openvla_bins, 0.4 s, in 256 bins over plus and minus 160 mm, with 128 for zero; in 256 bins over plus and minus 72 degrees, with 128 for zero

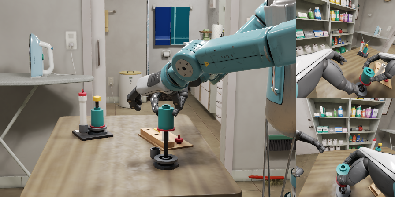R 49 32 1164, -27 87 -41, -91 -9 39, 34, tips 15 21 124, 21 70 126, 4 71 126. L 23 14 1062, 16 56 82, 97 4 -22, 83, tips 15 2 124, 21 -96 126, 4 -96 126. Base. Camera 1136, 0 -98 -20

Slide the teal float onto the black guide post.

128 150 132 128 128 128 52 128 128 128 128 128 128 128 128 128 128 128 128 128 128 128 222 128 128 128 128 128 128 128 128 128 128 128 128
